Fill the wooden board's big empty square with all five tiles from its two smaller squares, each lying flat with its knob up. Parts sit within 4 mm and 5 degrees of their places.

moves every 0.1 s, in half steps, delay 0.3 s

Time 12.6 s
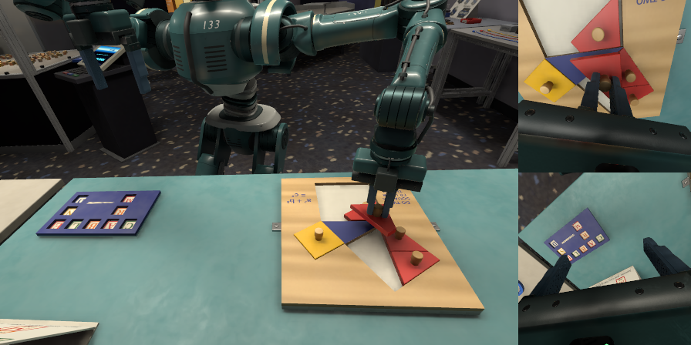C535 R429540378500600500590500457110e375497428 L552600347501600500591499458016e584520410

L511512578
L509524558
L504530532
L503530514500500500500
L500518504
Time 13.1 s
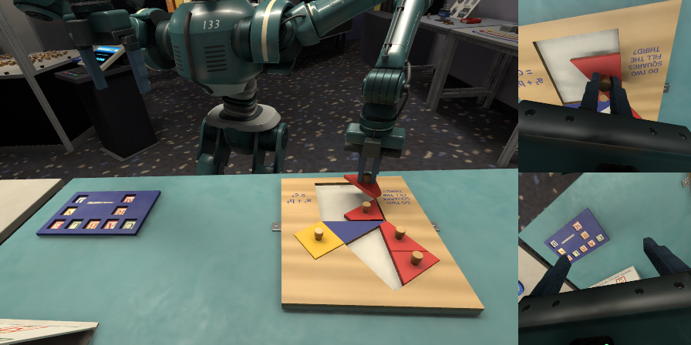C535 R429540378500600500590500457110e375497428 L556601374500600500591500458016e583500426

hold
hold
L501510498
L501520498
L502520501500498500500
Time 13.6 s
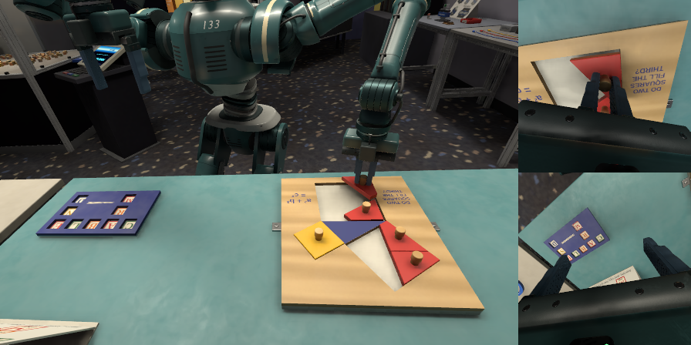C535 R429540378500600500590500457110e375497428 L556607378500600500591500458016e583500426

L504516502
L504514502
L504512502
hold
L504512502
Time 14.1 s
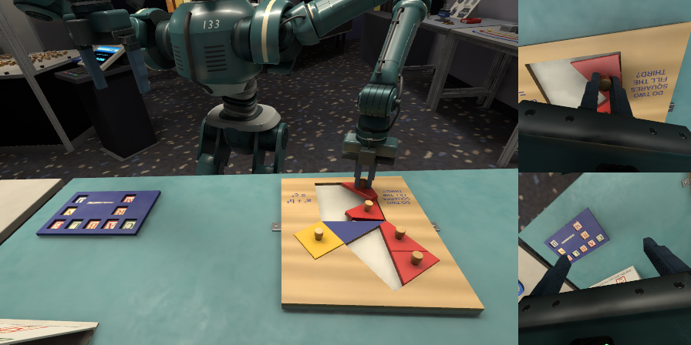C535 R429540378500600500590500457110e375497428 L557610378500600499591499458016e583501424

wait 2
L504502502
L502492501
L498484499502500501500
L496480498
L498488499
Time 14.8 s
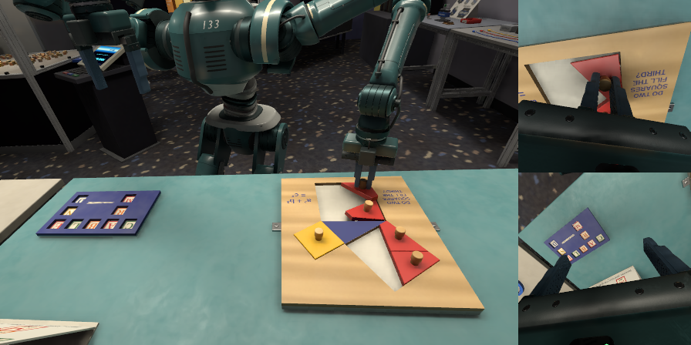C535 R429540378500600500590500457110e375497428 L557610379500600499591499458016e583501424

hold
hold
hold
L500484500
L498472499
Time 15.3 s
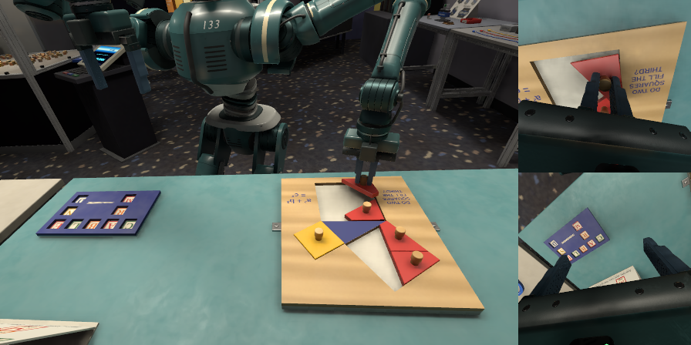C535 R429540378500600500590500457110e375497428 L557607378500600500591500458016e583500426

L498480499510502498500
L496498498518504494500
L498516499522506494500
L501526503519506495500
L501518503512502498500
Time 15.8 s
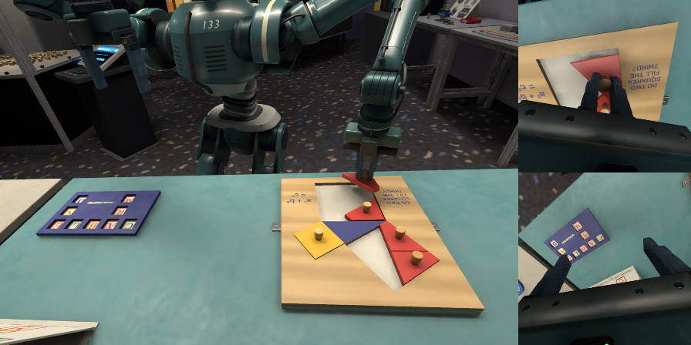C535 R429540378500600500590500457110e375497428 L556603378501600505590501457016e582499427

L500506500504500500500
L500500500
hold
hold
L500508500
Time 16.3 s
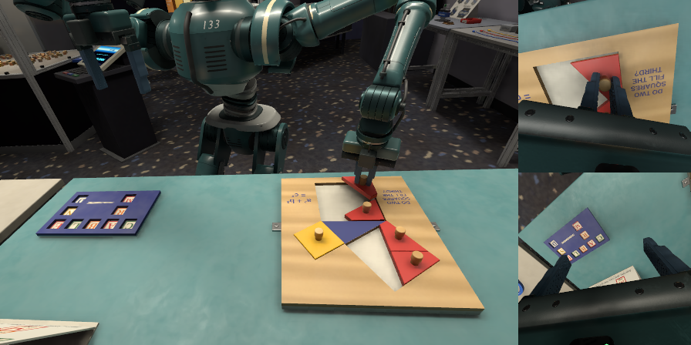C535 R429540378500600500590500457110e375497428 L556607379504599517589504455016e583505419

L500514500500502500500
L500512500
L501506498
L501510498500500500500
L500516500
L504518502
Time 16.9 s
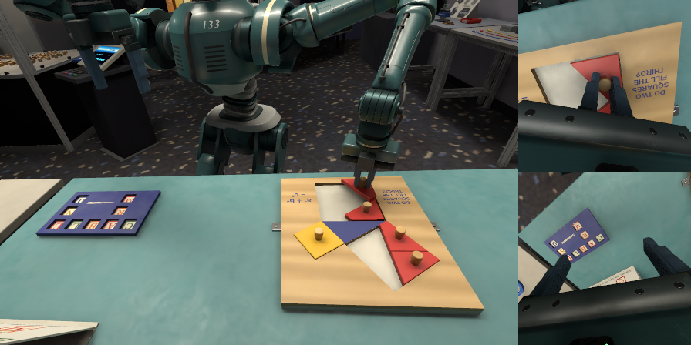C535 R429540378500600500590500457110e375497428 L556609379505599516589503454016e584506418

L506514502
L506514502
L506514502
hold
hold
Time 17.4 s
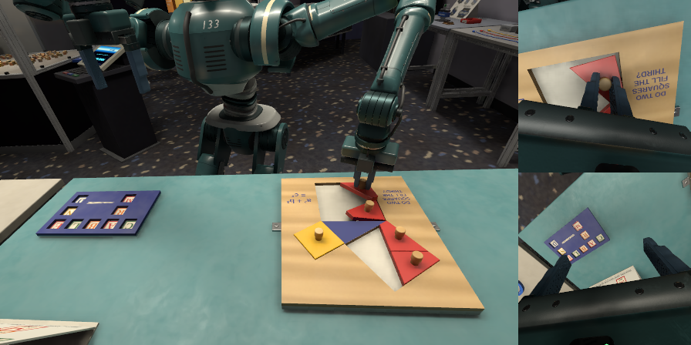C535 R429540379500600500590500457110e375497428 L556610379505599516589502454016e584506418

L504504502
L502496501
L500488500
L498482499
L498486499
hold
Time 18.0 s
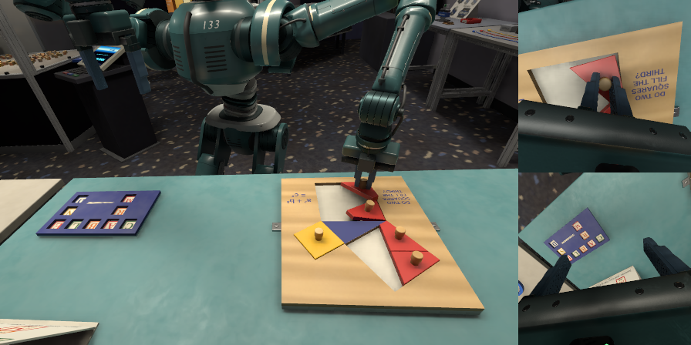C535 R429540378500600500590501457110e375498428 L557610379505599516589503454016e584506418

hold
hold
L500488500
L500476500
L497476501506502496500
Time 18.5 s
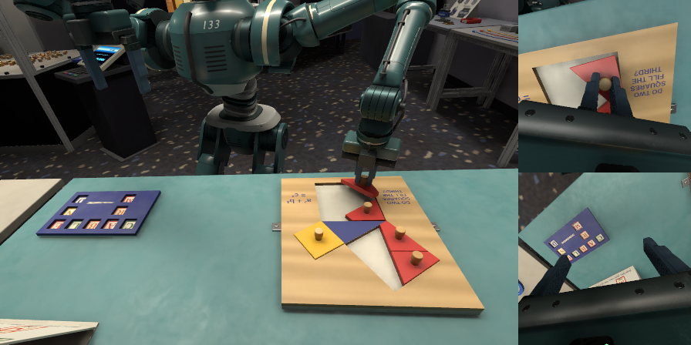C535 R429540378500600500590500457110e375497428 L557607379505599516589503454016e583505419

L497484503511506494500
L499502502514506493500
L501516503516506493500
L498522504516506493500
L498520504512506492500
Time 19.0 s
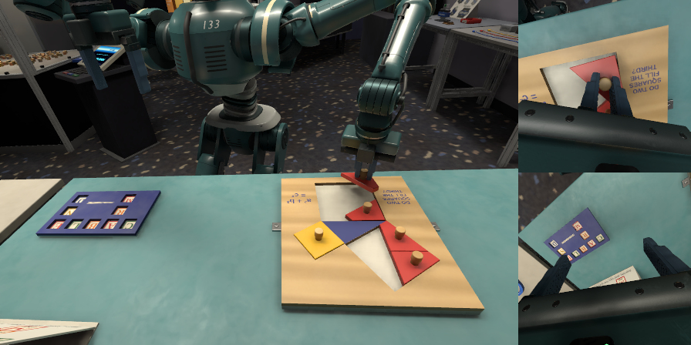C535 R429540378500600500590500457110e375497428 L556603379508597521587503452016e583504419

L501512503507504494500
hold
hold
hold
L480500490500502500500
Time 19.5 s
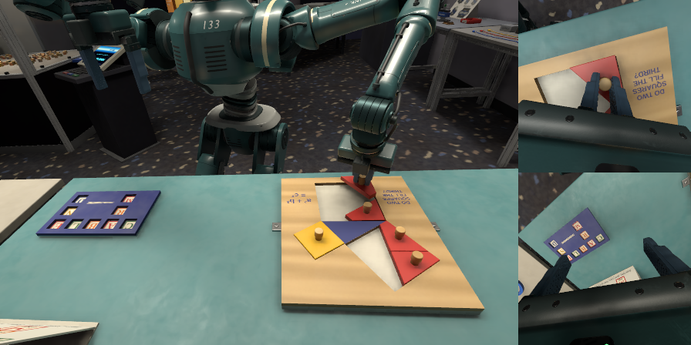C535 R429540378500600500590500457110e375497428 L556607380515594531585503448016e584512413

L463502480
L459506479500502500500
L463508480
L477512486
L492516494
L500514500
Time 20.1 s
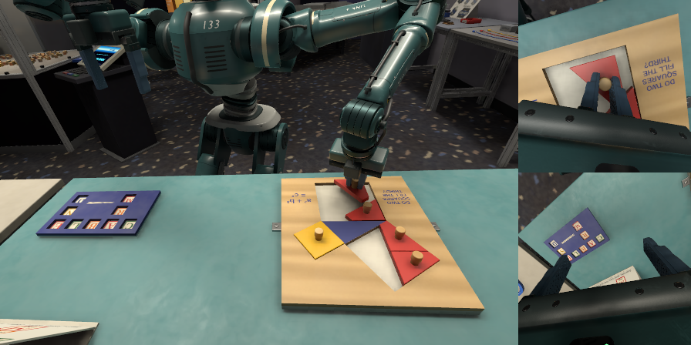C535 R429540378500600500590500457110e375497428 L550607377515594531585504447016e584518409

L502508501
L507504499
L512502498
L511500500
L513500501
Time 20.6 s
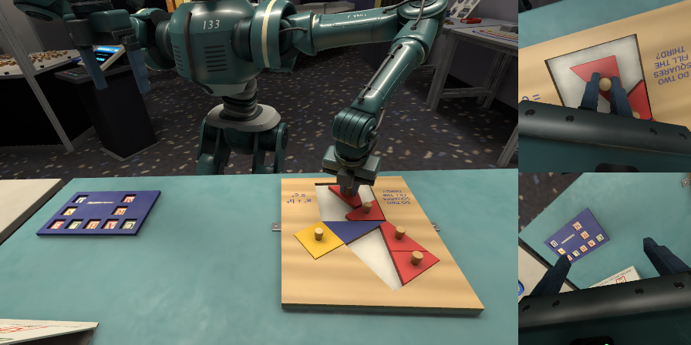C535 R429540378500600500590500457110e375497428 L547611375516594531585503447016e584523407

L514500503
L515500506
L521500511
L526500515
L524500514
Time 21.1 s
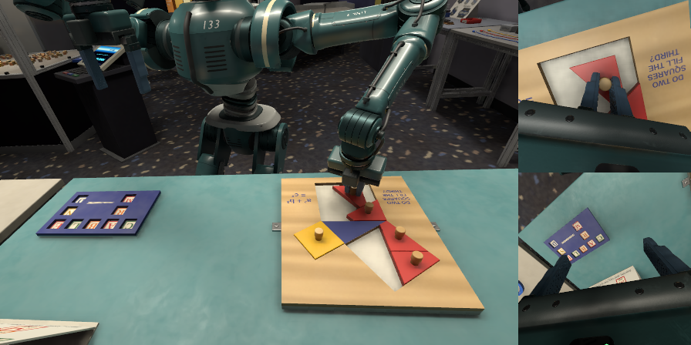C535 R429540378500600500590500457110e375497428 L550611375515594531585504447016e584521408

L519500512
L513502510
L508504506
L503504503
hold
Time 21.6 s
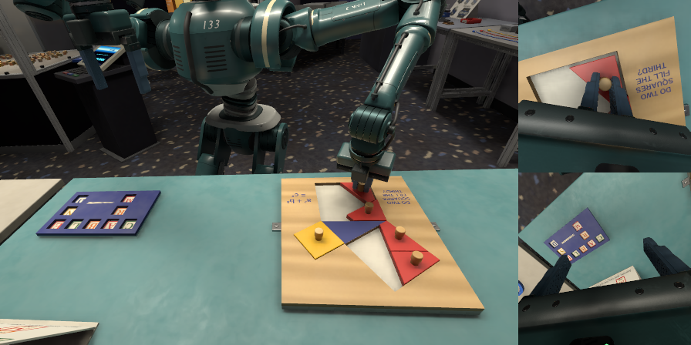C535 R429540378500600500590500457110e375497428 L556611379515594531585503447016e584515410

L502502501
hold
L502502501500500500512
hold
hold
hold
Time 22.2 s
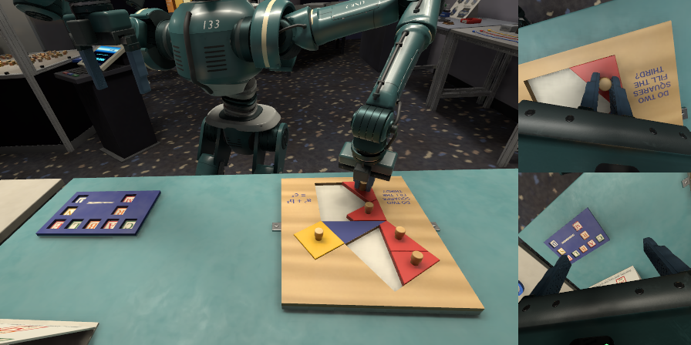C535 R429540378500600500590500457110e375497428 L557611379515594531585503447017e583514411

L500496500500500500508
L500480500
L499464497
L499456491495498502500
L499458480491496505500
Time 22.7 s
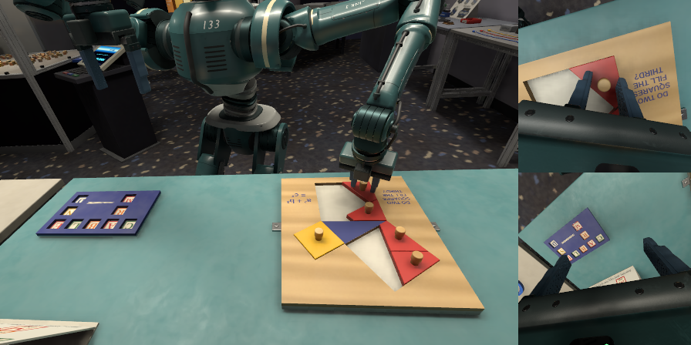C535 R429540378500600500590500457110e375497428 L558611379515594531585504447036e583514411

L502474458489496506500
L508490434487494505500
L509502415490494504500
L510504402490496504500
L511506399487496505500
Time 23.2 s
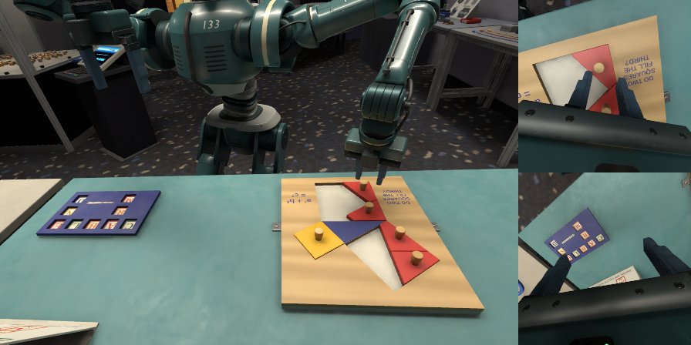C535 R429540378500600500590500457110e375497428 L558601372511596524586503449036e583508415

L514504398487494505500
L513504399488494504500
L512506403488496504500
L509506415487496505500
L506504427487494505500
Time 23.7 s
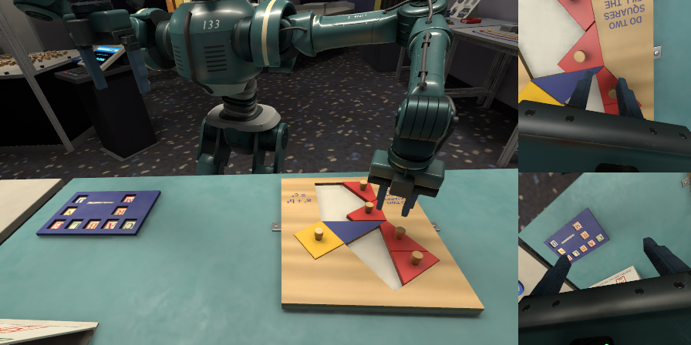C535 R429540378500600500590500457110e375497428 L561602345505599514588502453036e583525406

L507502442486494503500
L505500457488496504500
L502500475493498501500
hold
L500500500498500499500
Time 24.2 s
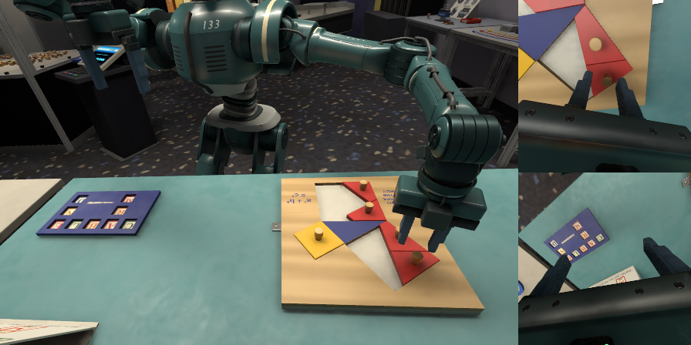C535 R429540378500600500590500457110e375497428 L563603326500600503590502457036e578543398

hold
L500500500
L500504500
L500518500
L500534500500500500492
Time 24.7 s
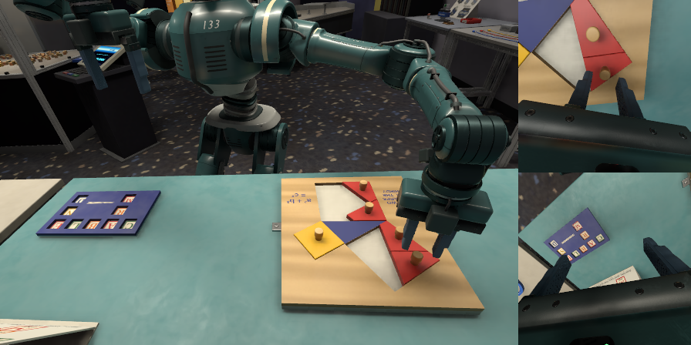C535 R429540378500600500590500457110e375497428 L563603323499600501591501458036e577544397

L500538500
L500532500
L500518500
hold
hold
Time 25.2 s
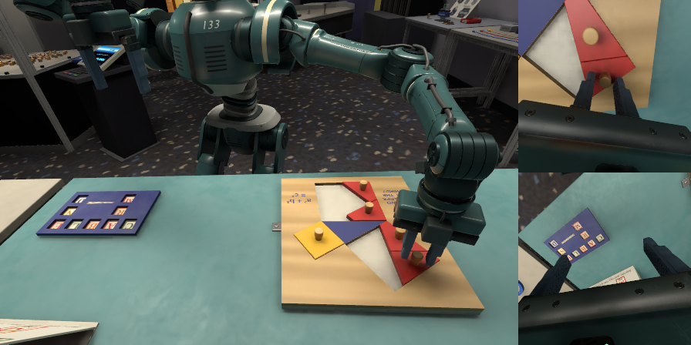C535 R429540378500600500590500457110e375497428 L563610323499600501591501458028e577546396

L500500500500500500481
hold
hold
hold
hold
hold
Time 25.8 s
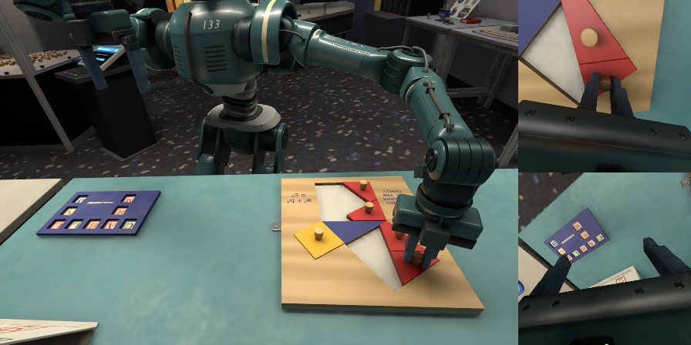C535 R429540378500600500590500457110e375497428 L563612323499600501591501458017e576547396

L500496500
L499478502
L498458504
L495450513
L487454527
L478470549500500500500
L467486569
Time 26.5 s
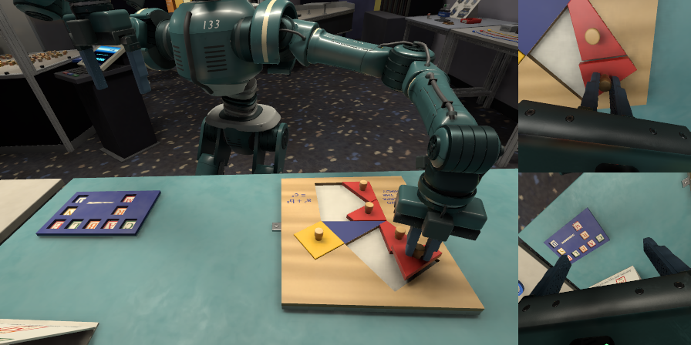C535 R429540378500600500590500457110e375497428 L563606324499600500591501458016e577545397

L460496585e519404543
L457500593
L456500596
L456502596
L456502596
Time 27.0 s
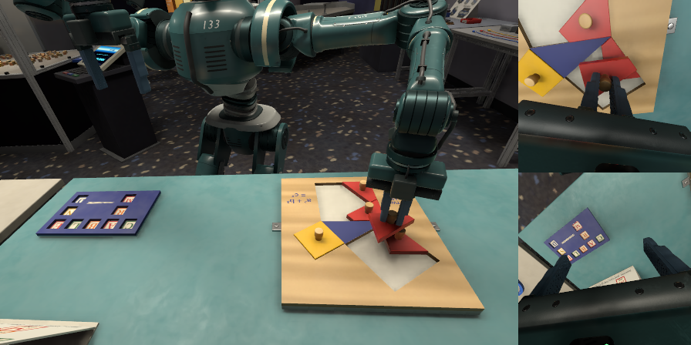C535 R429540378500600500590501457110e375497428 L555600342500600500591500458016e583525406

L455500594
L459500589
L462504582
L470514563499502502500
L479526545
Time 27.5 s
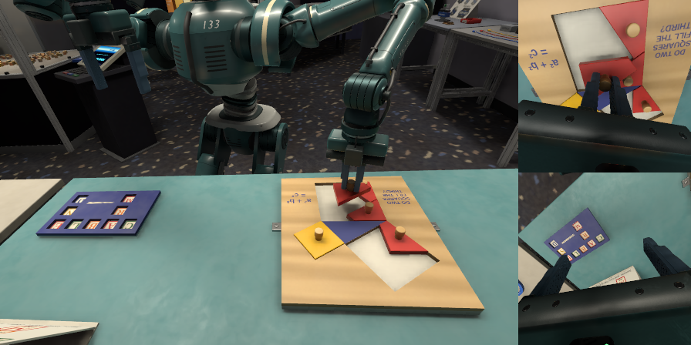C535 R429540378500600500590501457110e375497428 L543600368500600500591500458016e583506416

L489530528
L493528512
L497516501
L501506498
hold
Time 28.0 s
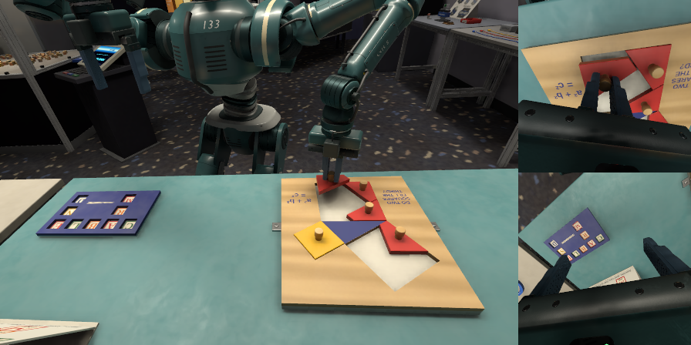C535 R429540378500600500590501457110e375497428 L537606381499600500591501458016e582502418

hold
L500508500
L502516501500498500500
L501518503
L498516504
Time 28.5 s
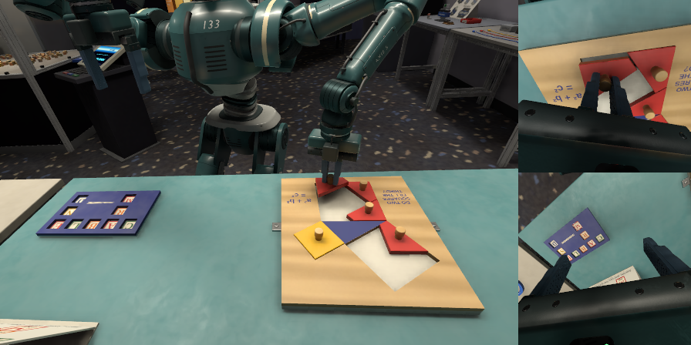C535 R429540378500600500590500457110e375497428 L537607381499600500591501458016e583504417

L496512505
L497506503
L499502502
L499502502
hold
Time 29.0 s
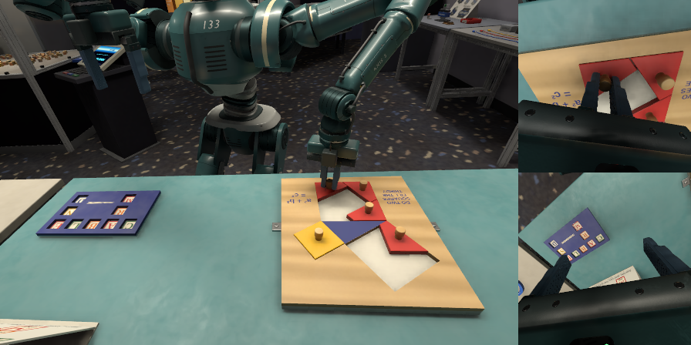C535 R429540378500600500590500457110e375497428 L537611382499600500591501458016e583507415

hold
L499502502502500501512
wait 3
L500490500500500500508
L500472500
L502460496
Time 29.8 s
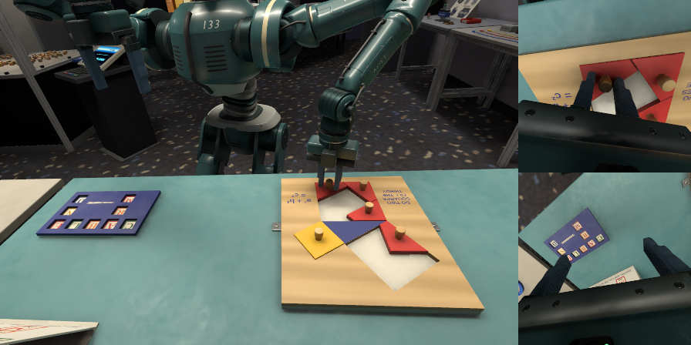C535 R429540378500600500590500457110e375497428 L537612382499600501591501458028e583507415

L506456492
L514466477
L524482458
L535496441501500498500
L543502427
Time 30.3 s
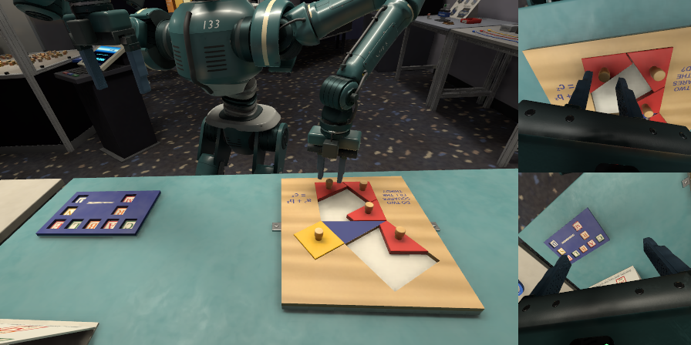C535 R429540378500600500590500457110e375497428 L537604382499600501591501458036e582502419

L548504420
L549504418
L548504420
L547504422
L544504430
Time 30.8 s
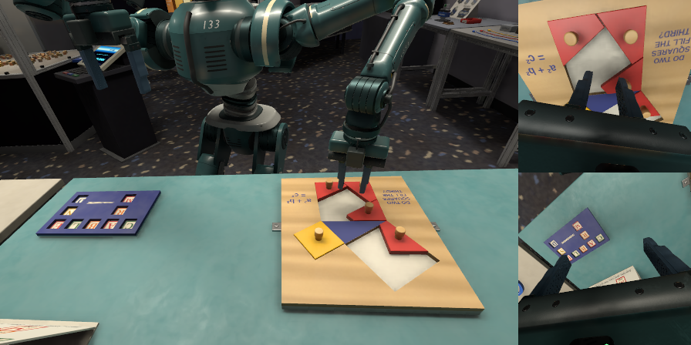C535 R429540378500600500590500457110e375497428 L547602365499600501591501458036e583507416

L538504440
L529502451
L522502462
L514502476
L506500490500498500500
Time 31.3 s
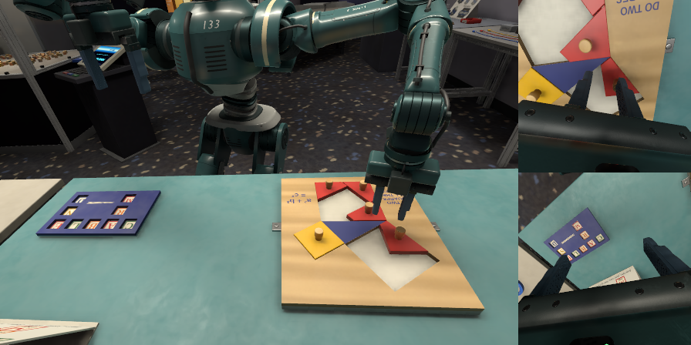C535 R429540378500600500590500457110e375497428 L559603344499600501591501458036e584519409

hold
hold
hold
L500518500
L500536500501500498492
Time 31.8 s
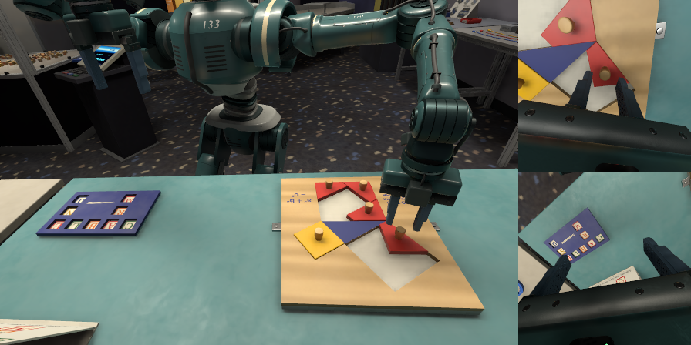C535 R429540378500600500590500457110e375497428 L562603339499600501591501459036e583525406

L500540500
L500530500
L500516500
hold
hold
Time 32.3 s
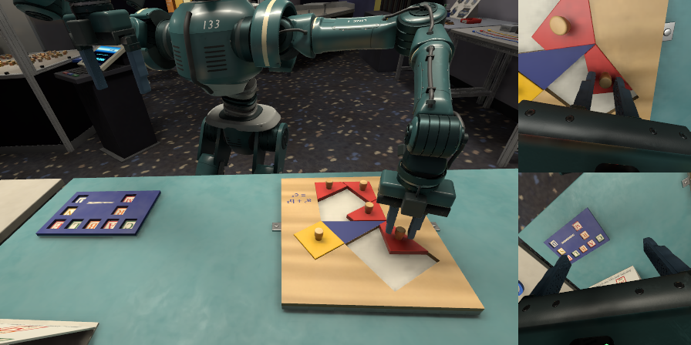C535 R429540378500600500590501457110e375497428 L562610339500600502591501459028e583528405

L500500500499500502481
hold
hold
hold
L500496500
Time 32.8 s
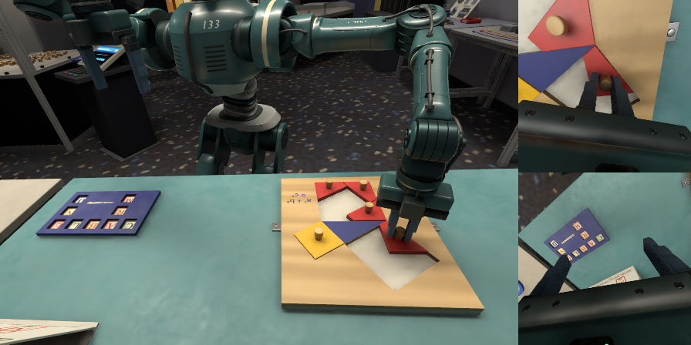C535 R429540378500600500590500457110e375497428 L562611339499600501591501459017e583529405

L500480500
L497462501
L490452509
L478454517
L461470532
L443486544
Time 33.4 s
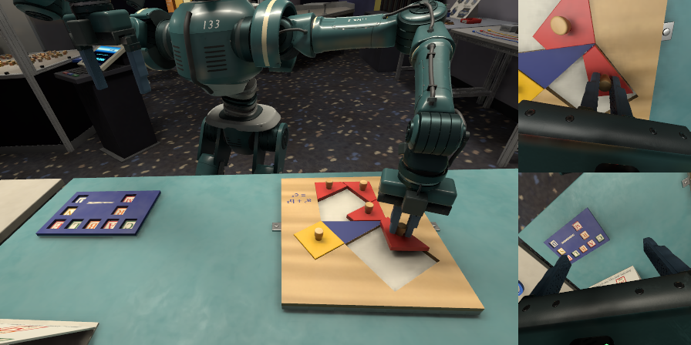C535 R429540378500600500590501457110e375497428 L562607339499600501591501459016e583526406

L431494552500500500500
L425498556
L427502556
L436504551
L449514540
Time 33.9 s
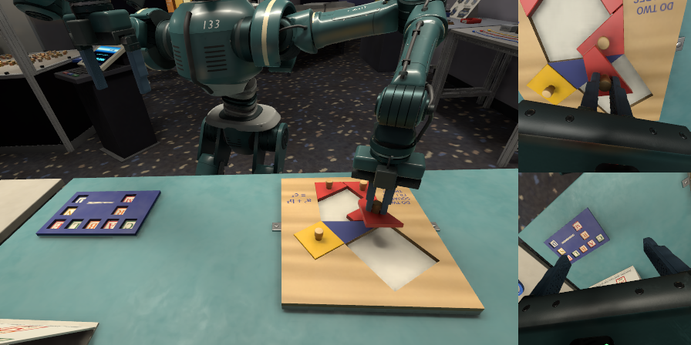C535 R429540378500600500590501457110e375497428 L550600348500600501591501459016e584518409

L463526528
L481530516
L493528506500502500500
L497516501
hold
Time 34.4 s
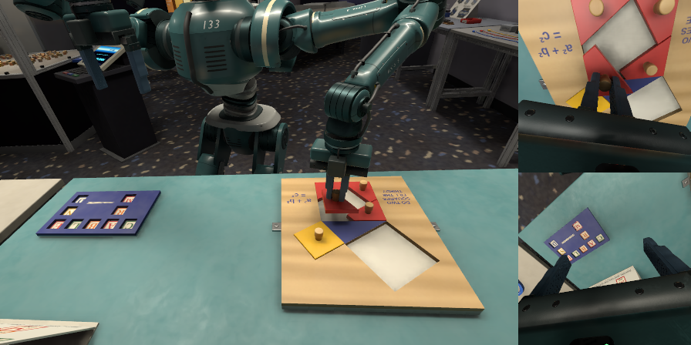C535 R429540378500600500590501457110e375497428 L534603361500600501591501459016e584519408

hold
L500506500500498500500
L502512501500496500500
L501510503
L502506501
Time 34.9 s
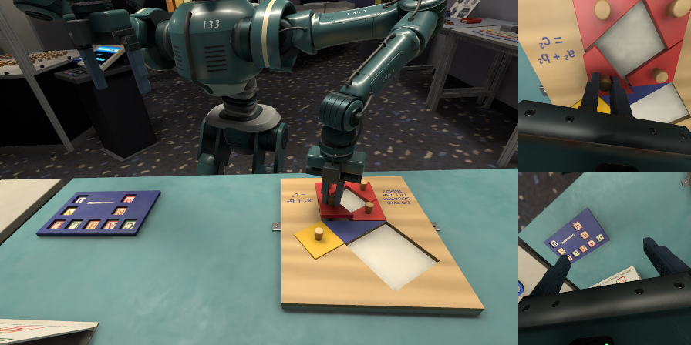C535 R429540378500600500590500457110e375497428 L533607362500600501591501458016e583521407

L502508501
L500514500
L498512499
L496508498
L499504497
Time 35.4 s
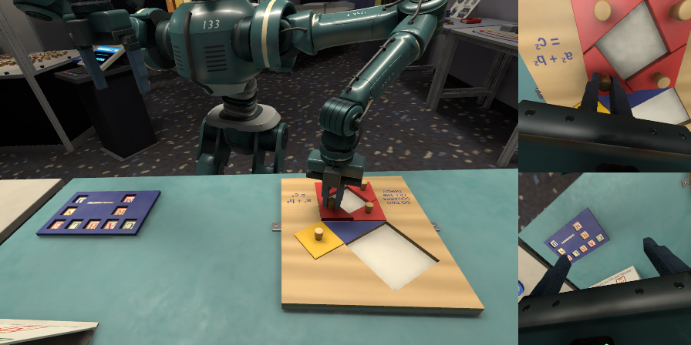C535 R429540378500600500590500457110e375497428 L533610362500600501591501460016e583522407

hold
hold
L498502499500500500512
hold
hold
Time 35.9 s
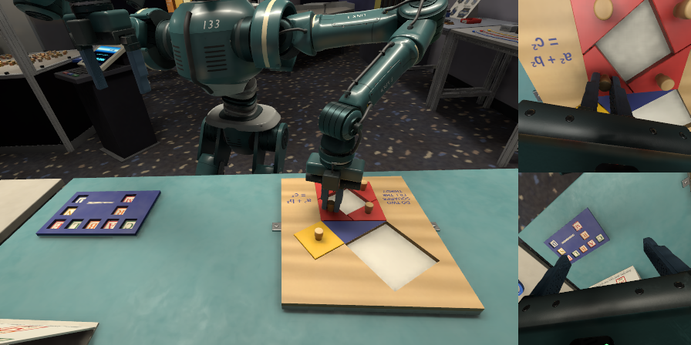C535 R429540378500600500590500457110e375497428 L533611362500600502592501460016e583524406

hold
L502488501500500500508
L502470501
L498458495
L493456486
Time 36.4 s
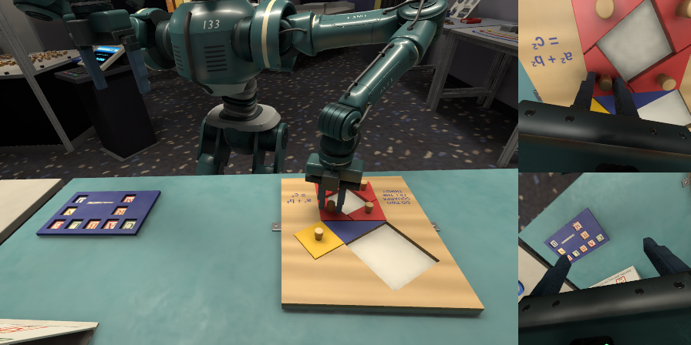C535 R429540378500600500590500457110e375497428 L533611362500600502592501460032e583524406

L484468470
L472488447499500502500
L466502436
L467508434
L470506442498502499500
